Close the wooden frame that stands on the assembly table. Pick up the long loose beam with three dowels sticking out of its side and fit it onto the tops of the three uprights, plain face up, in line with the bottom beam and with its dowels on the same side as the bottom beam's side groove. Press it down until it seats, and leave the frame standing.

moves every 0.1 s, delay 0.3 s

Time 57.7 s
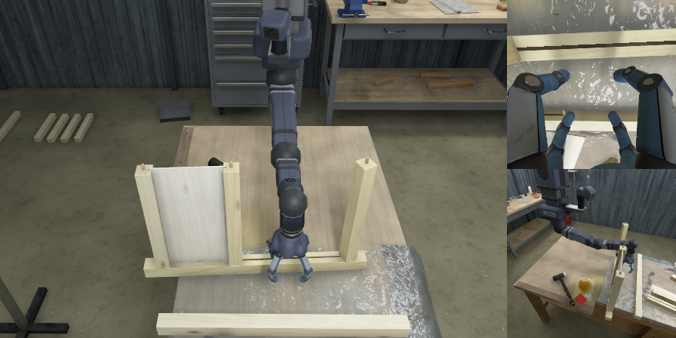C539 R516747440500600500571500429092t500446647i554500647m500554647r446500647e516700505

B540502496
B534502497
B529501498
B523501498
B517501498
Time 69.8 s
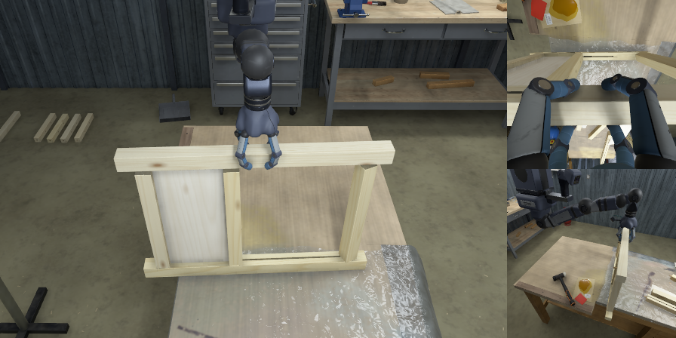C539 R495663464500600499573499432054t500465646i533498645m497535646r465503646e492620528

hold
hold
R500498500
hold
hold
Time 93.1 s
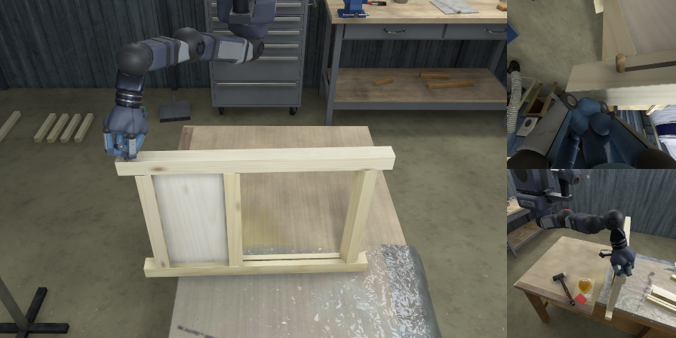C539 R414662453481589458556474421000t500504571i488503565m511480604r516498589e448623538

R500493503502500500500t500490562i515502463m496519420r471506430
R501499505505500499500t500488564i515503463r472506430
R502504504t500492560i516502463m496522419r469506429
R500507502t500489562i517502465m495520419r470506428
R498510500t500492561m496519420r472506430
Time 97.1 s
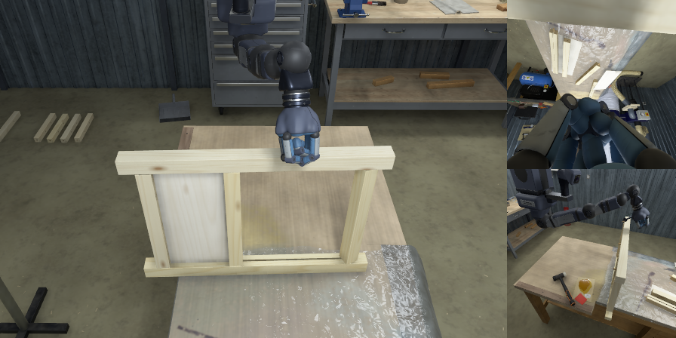C539 R521653436507585448577462449000t500503570i488503564m511480604r516498589e501630525

R549499516500495498500t500491560i517502465m496519420r474506429e520493510
R549500517501494498500t500490562i519503463r469506429e521496510
R549501519501494497500t500492560i518503465m496522419r471506430e520492510
R547501521501494497500t500489562i517502464m495520419r472506430
R546502523501494497500t500488564i516503465m496519420r469506429
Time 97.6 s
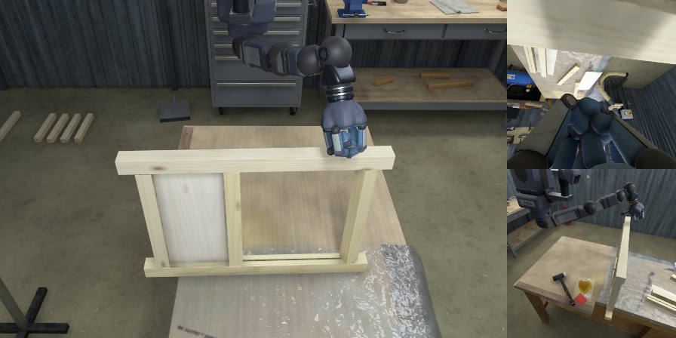C539 R552653444517585450581459457000t500503570i488503564m511480604r516498589e516629529

R545502524501494497500t500490561i516502465r470506428
R535511520502496498500t500488564i518503464m496522419r472506430
R522519512503497500500t500491560i517502465m495520419r474506429
R510520506503499501500t500488563i514503463m496519420r469506429
R504514502502500501500t500491561i515502463r471506430
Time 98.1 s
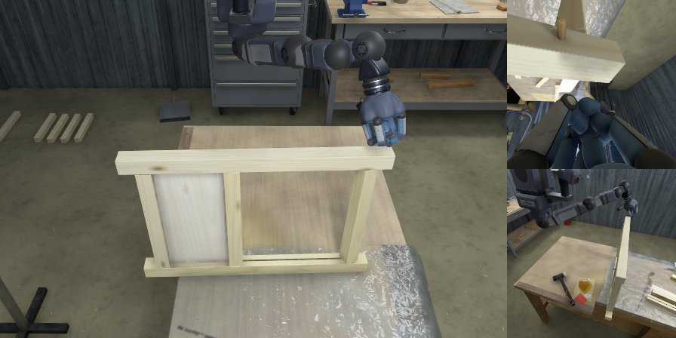C539 R574654455525585453582456465000t500503570i488503564m511480604r516498589e523627534

R500511500t500488563i518503463m496522419r472506430
R500512500501499500500t500491561i519503463m495520419r469506429
R500529499t500481567m496519420r470506428
R501551497501500500500t500480571i517502464r472506430
R501559498t500474573i519503463m496522419r474506429
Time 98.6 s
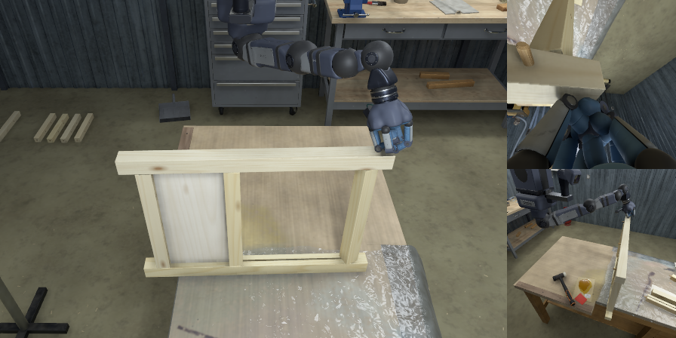C539 R579662457525586456584458465000t500504571i488503565m511480604r516498589e526631534

R499502499499500499500t500476572i517503464m495520419r469506429
Rt500470573i517502463m496519420r471506430
Rt500465574i518502462r472506430
Rt500467572i517502463m496522419r469506429
Rt500461574i515502461m495520419r470506429
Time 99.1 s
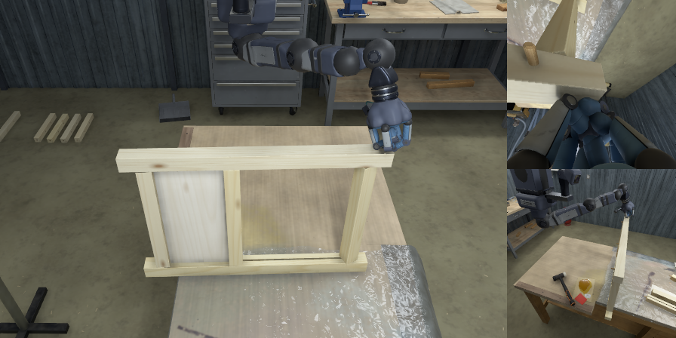C539 R578662459522588457585461464000t500507572i488504566m511481604r516498589e527630534

R501503497t500463572i516501461m496519420r471506430
Rt500459573i517501462r474506429
Rt500460571i519502462m496522419r469506429
Rt500456571i520502461m495520419r471506430
Rt500458571i518501461m496519420r472506430
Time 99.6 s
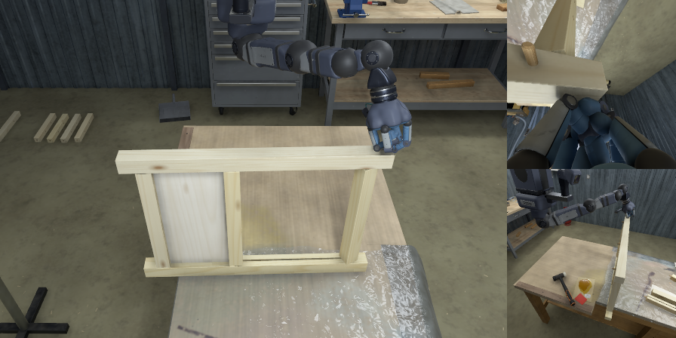C539 R578662458524587456584459465000t500510573i486504568m511481604r516498589e526631534

R501497499499500499500t500454571i520502460r469506429
R500487499497500498500t500457570i518501462m496522419r470506429
R491480493496502498500t500465566i520502461m495520419r471506430
R477479486497503499500t500481560i518501462m496519420r474506429
R465486480498504500500t500482557i517501460r469506429
R458493477498505501500t500488557i518501462m496522419r471506430
R455499477499506502500t500489557i519502464m495520419r472506430
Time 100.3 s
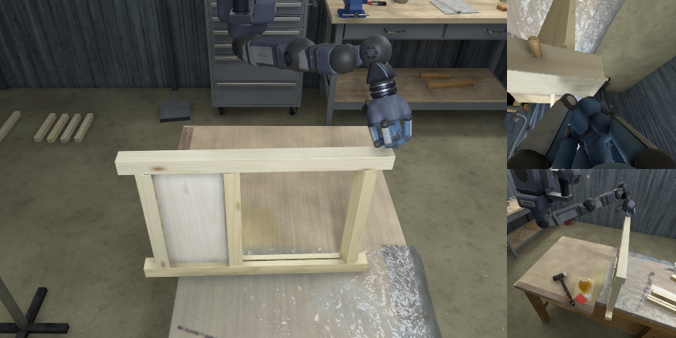C539 R575656456525585453583457465000t500509573i486504568m511481604r516498589e523627533

R453500478499506503500t500489561i517502466m496519420r469506429
R452500480500506503500t500493557i515503464r470506428
R451500482500506503500t500489562i515502464m496522419r471506430
R451500484500506502500t500493559i518503465m495520420r474506429
R450501486500505502500t500489561m496519420r469506429
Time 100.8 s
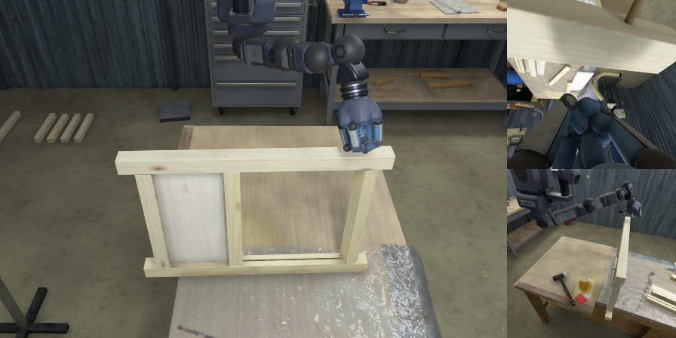C539 R551653444517584449581458458000t500502570i488503563m511480604r517498589e512627529

R450501487500505502500t500490560i517503466r471506430
R450500489500506503500t500491559i517502465m496522419r472506430
R450500491500506503500t500490560i517503466m495520420r469506429
R449501492500506502500t500491560i515502464m496519420r470506429
R448501494501505502500i517502465r471506430
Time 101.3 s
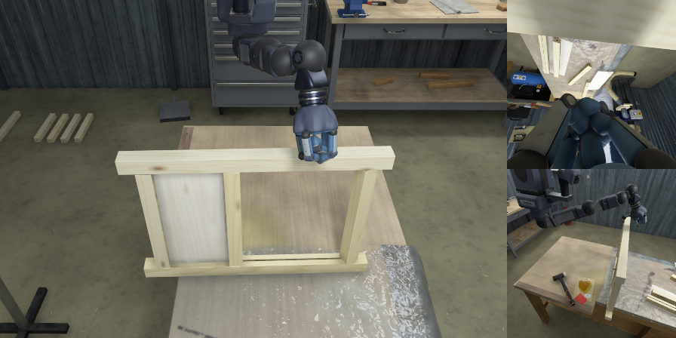C539 R526654437510585448578461451000t500502570i488503563m511480604r517498589e501626527

R449501496501505502500t500490560i517503466m496522419r474506429
R449501498501506502500t500488562i517502464m495520420r469506429
R448501500501506502500t500490560i516503465m496519420r471506430
R448501501501505501500t500488562i516503466r472506430
R449501503501505501500t500490559i518503464m496522419r469506429
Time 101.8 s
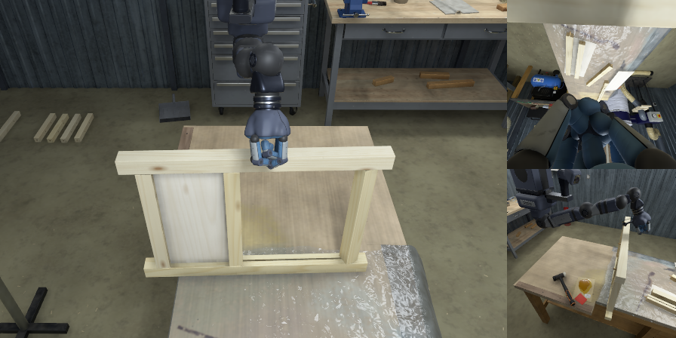C539 R498654434501586448574465443000t500503570i488503564m511480604r517498589e489625526

R449501505501505502500t500487562m495520420r470506429
R449501507501505502500t500490559i517503465m496519420r471506430
R449501509501505501500t500488562i514503463r474506429
R449501510501506501500t500492560i517503466m496522419r469506429
R450502512501506501500t500490561i515503464m495520420r471506430
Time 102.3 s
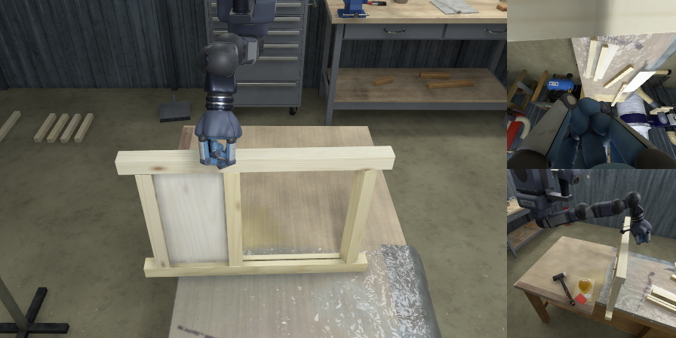C539 R467655436493587451568468434000t500503570i488503564m511480604r517498589e472622529

R451502513501505501500t500491561i515502464m496519420r472506430
R451501515501505501500t500490561i518503464r469506429
R451501517501505501500t500491561i517503465m496522419r470506429
R452502519501505501500i519504464m495520420r471506430
R453503520501505501500t500490561i514503465m496519420r474506429
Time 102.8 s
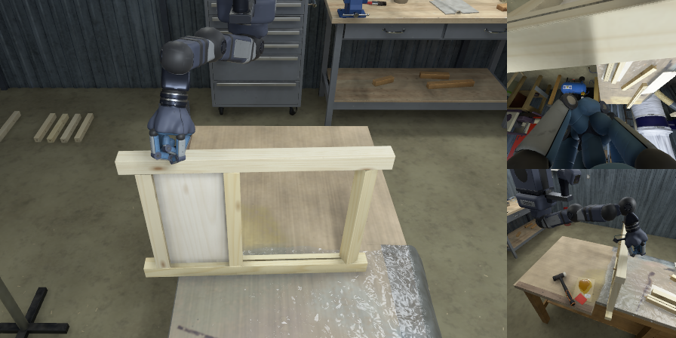C539 R439656443487587453562470427000t500502570i488503563m511480603r517498589e459620534

R462510517502504500500i518503465r469506429
R476518512503503499500t500490561i518503464m496522419r471506430
R489519506504501499500i517503466m495520420r472506430
R496515502503500499500t500488563i515503464m496519420r469506429
R499513500t500492560r470506429
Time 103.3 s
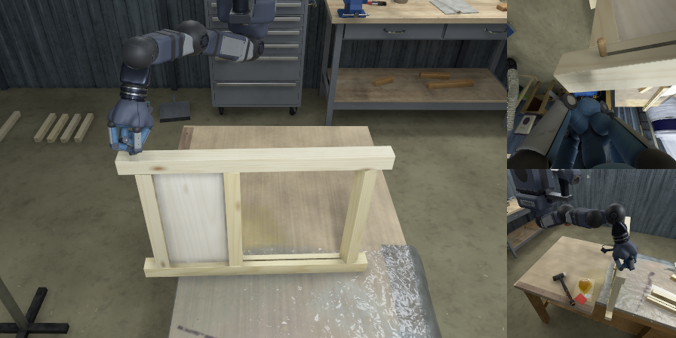C539 R417658452482588456556472422000t500503570i488503563m511480604r517498589e450619539

R499519500t500489561i518503464m496522419r471506430
R499535498t500487563i517503465m495520420r474506429
R499558497t500489561i519504464m496520420r469506429
R501502502500500500500t500487564i517503465r471506430
R500503500t500489561m496523419r472506430
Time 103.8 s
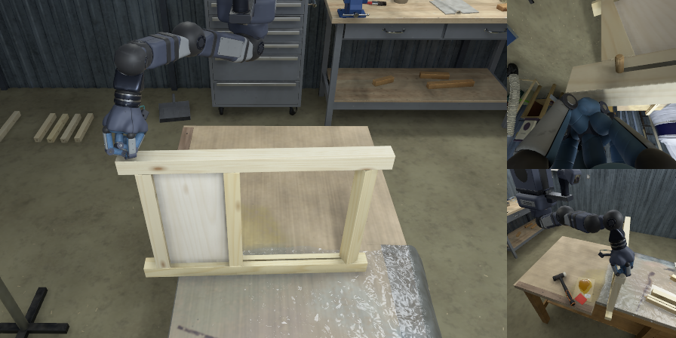C539 R414662454483589458555473421000t500503571i488503564m511480603r517498589e447622539

R499504496499500501500t500487563i518503464m495520420r469506429
Rt500489561i517503465m496519420r470506429
Rt500489563i515503464r471506430
R499504499t500492560m496522419r474506429
R498505500501499501500t500490561i518504464m495520420r469506429
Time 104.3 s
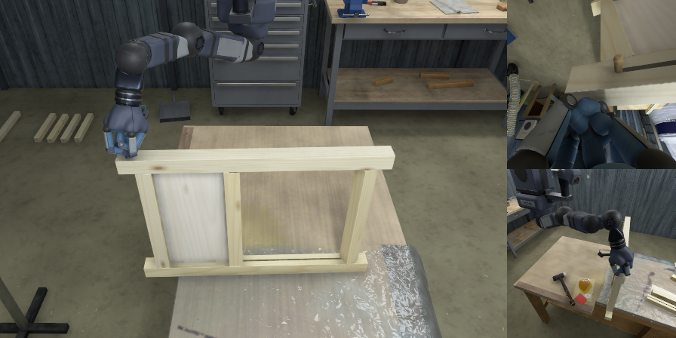C539 R415662454483589458554473421000t500503570i488503563m511480603r517498589e448620539

R496507501503499501500i517503464m496519420r471506430
R496511501503500501500t500488563i517503466m496520420r472506430
R497515501502500501500t500492560m496522419r469506429
R498518500t500490561i515504464r470506429
R498521500i515503464m495520420r471506430
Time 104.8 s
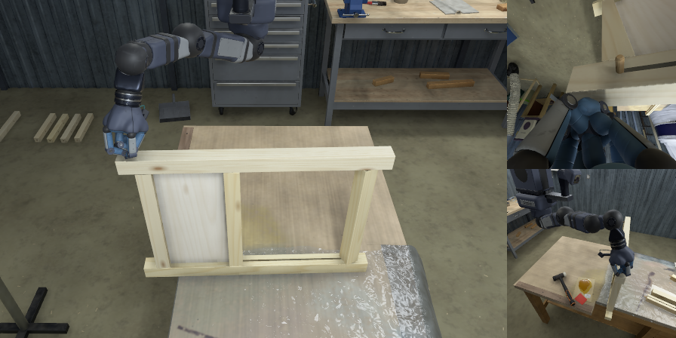C539 R414662454483590460555475420000t500502570i488503563m511480603r517498589e449621538

R498522500t500488563i518504464m496520420r474506429
Rt500492560i517503465m496522419r469506429
Rt500490562i519504464r471506430
Rt500488564i517503466m495520420r472506430
Rt500492560i517503465m496520420r469506429
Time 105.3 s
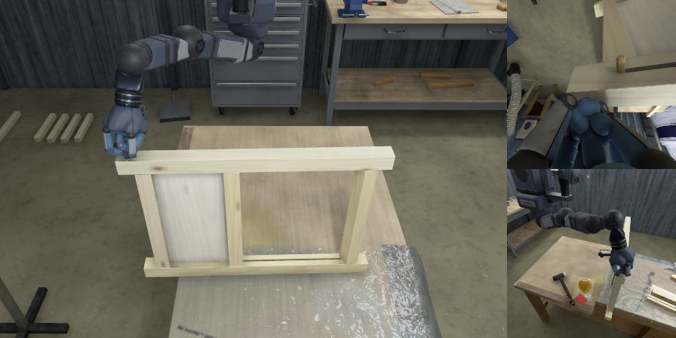C539 R414662454482590460555476420000t500503570i488503563m511480603r517498589e448622538

Rt500489562i518503464m496522419r470506429
R497522499t500492560i517503466r471506430
Rt500489562i515504464m495520420r474506429
Rt500491560i515503463m496520420r469506429
R498520499t500489562i518503463m496522419r471506430
R499518498t500487562i517503465r472506430
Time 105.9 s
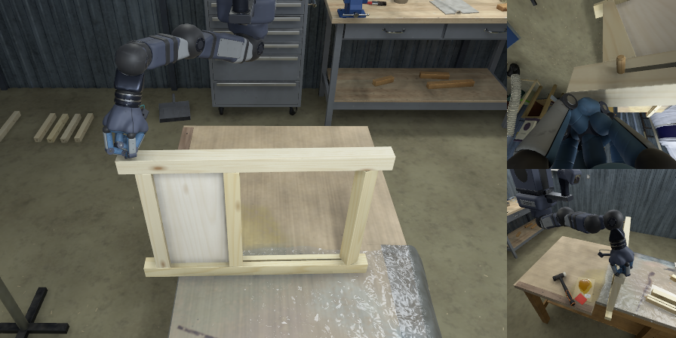C539 R414662455482590460555476420000t500504571i488503564m511480603r517498589e448621538

R499517498t500490561i519504464m495520420r469506429
Ri517503466m496520420r470506429
R499530496t500488564i517503465m496522419r471506430
R500548495t500489562i518504465r474506429
R500553497t500489564i516503466m495521420r469506429
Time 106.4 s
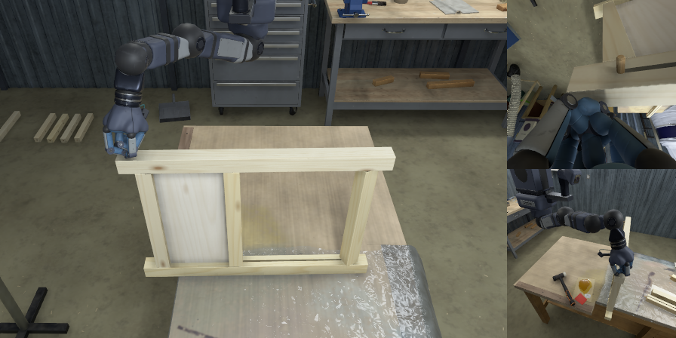C539 R414662455482590461555476420000t500502570i488503563m511480603r517498589e448621539

R501502502500500500500t500489563i518504465m496520420r471506430
Rt500490562i516503466m496522419r472506430
Rt500488564i514504464r469506429
R499503496t500492560i515503464m495520420r470506429
Rt500490562i518504464m496520420r471506430
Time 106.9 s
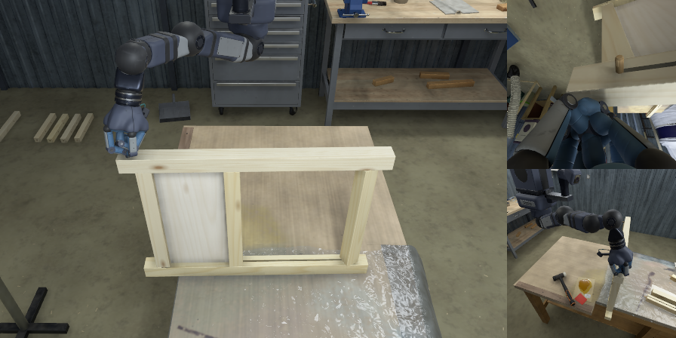C539 R415662456483590461555475420000t500502570i488503563m511480603r517498589e448620539

Rt500488564i517503465r474506429
Rt500492560i519504464m496522419r469506429
Rt500489562i518503465m495520420r471506430
Rt500487564i517503465m496519420r472506430
R499497500499500501500t500490561i518504464m496520420r469506429
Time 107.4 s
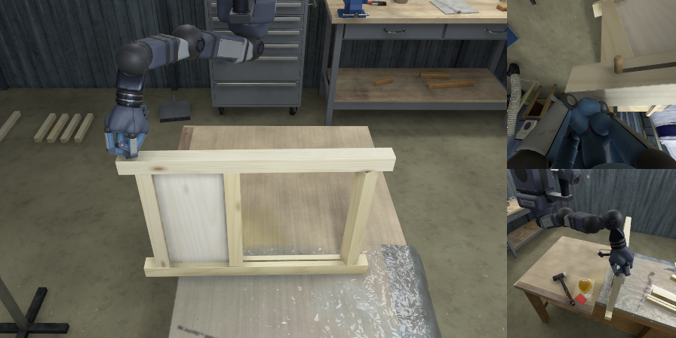C539 R415662455482590459555475420000t500503570i488503563m511480603r517498589e448622538

R499489500498500501500t500487564i517503466m496522419r470506429
R496478501497500502500t500489561i515504463r471506430
R491470504496501503500t500487564i515503463m495520420r474506429
R483469509495503503500t500489561i518503463m496519420r469506429
R476471513496505502500t500487564i517503465r471506430
R473475515496506502500t500491560i520504464m496522419r472506430
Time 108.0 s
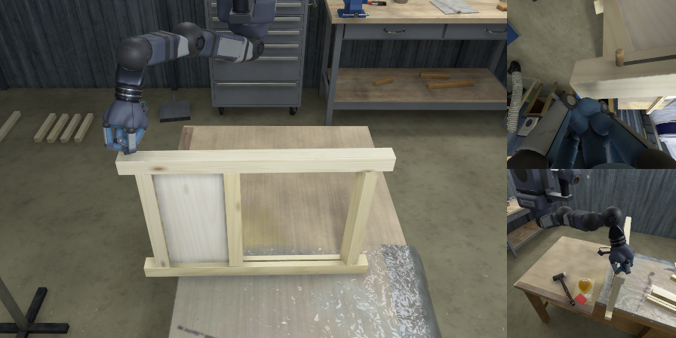C539 R413656455480588457555474421000t500504571i487503564m511480603r517498589e448618540

R475477516496505502500t500490562i518503466m495520420r469506429
R479481514497504502500t500492561i517503465m496519420r470506429
R485485510498503502500t500492560i518504465m496520420r471506430
R491491506499502501500t500490562i517503466m496522419r474506429
R496497503t500492561i517503465r469506429
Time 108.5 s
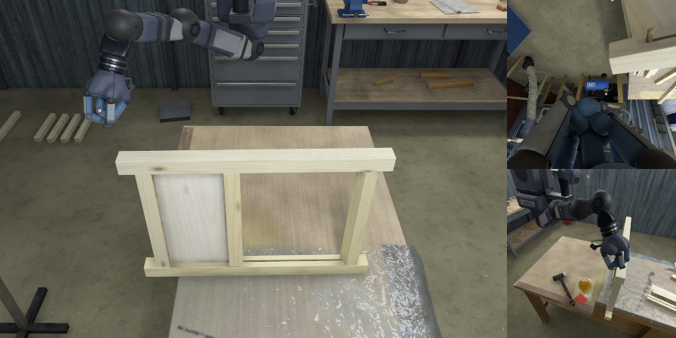C539 R401641463472583452550470419000t500502570i488503563m511480603r517498589e444611547

Rt500490562i516503466m495520420r471506430
Rm496520420r472506430
R500500499t500492561i516502466m495517421r474506429
Rt500488564i508502472m495504430r481506434
Rt500469574i487503497m497484465r505504465
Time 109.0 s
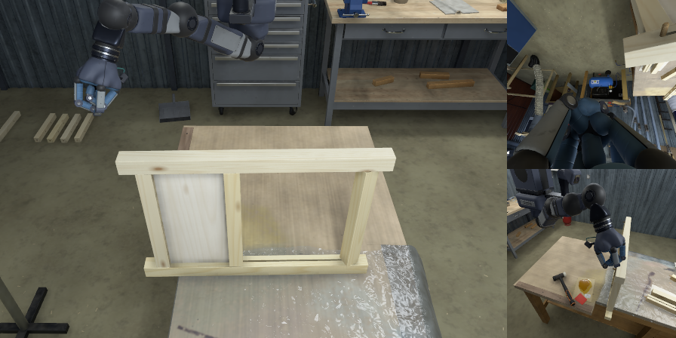C539 R397638465470582452548469418000t500502570i488503563m511480603r517498589e443610549

Rt500439581i489505546m499496511r502503513
Rt500416578i534506584m500542545r462502553
Rt500411567i599503578m495599538r398502556
Rt500418547i604498551m496585522r402503536
Rt500434509i580495506m499561499r426503502
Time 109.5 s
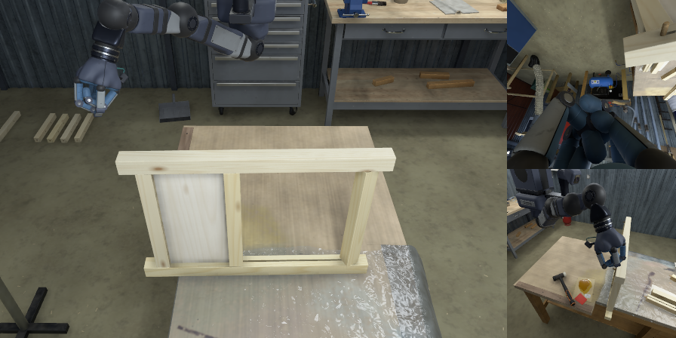C539 R397638465470582452548469418000t500500590i477507580m515483618r518500599e444610548

Rt500477493i537494492m496527493r468500492
Rt500492497m495513496r488499496
Rt500498499i506496497m494506497r498499498
Rt500501500m494503499r501499500
Rt500502500i501498500m495502499r502500500
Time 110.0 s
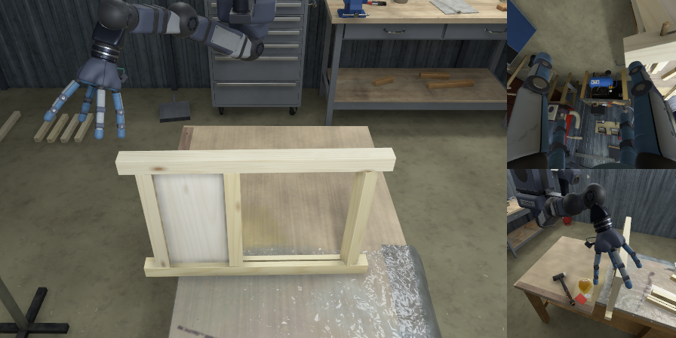C539 R397638465470582452548469418150t500411647i583506649m510581649r412502647e444610548

Ri501498500r499500498
Rt500501500m498501499r497500497
Rt500501500
Ri499499500
Rm499501500
